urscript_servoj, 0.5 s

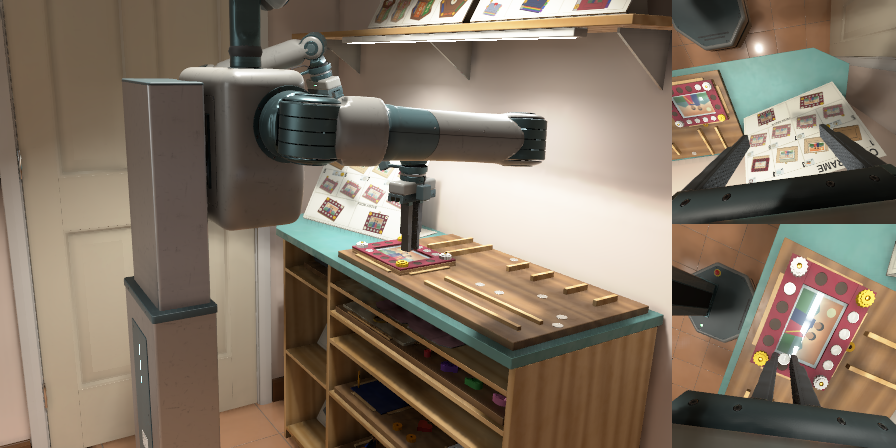R joints 87 12 -97 107 -96 84 -9, 500 39 76, 0 -1 -100, 97 26 0, 21. L joints 108 78 -84 117 93 -95 39, 525 466 313, 30 -1 -96, 1 100 0, 128. Torso joints 754. Base. Camera -429 -1198 524, 48 84 -25, 87 -50 2
servoj([1.5107, 0.2099, -1.6989, 1.8653, -1.6717, 1.4584, -0.1651]) # right
rq_move(213) # right
servoj([1.8783, 1.3580, -1.4745, 2.0416, 1.6187, -1.6568, 0.6794]) # left
rq_move(0) # left
set_torso([0.754])
set_base([0.000, 0.000, 0.0000])

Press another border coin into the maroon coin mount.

servoj([1.4721, 0.0083, -1.7055, 1.7829, -1.6992, 1.4605, -0.0415]) # right
rq_move(218) # right
servoj([1.8791, 1.3554, -1.4742, 2.0436, 1.6187, -1.6579, 0.6834]) # left
set_base([0.000, 0.000, 0.0001])
